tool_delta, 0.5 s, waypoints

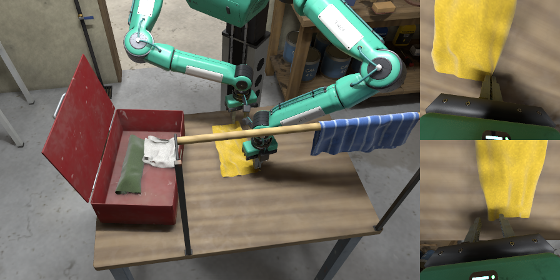R 111 1051 985, 0 100 -1, -95 -1 -31, 42. L 166 1067 775, 0 100 -1, 95 0 31, 2. Base. Camera 1091, 0 77 64, 100 0 0

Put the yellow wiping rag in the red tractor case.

R492502516500500500500 L500500500502500500498 B500500499
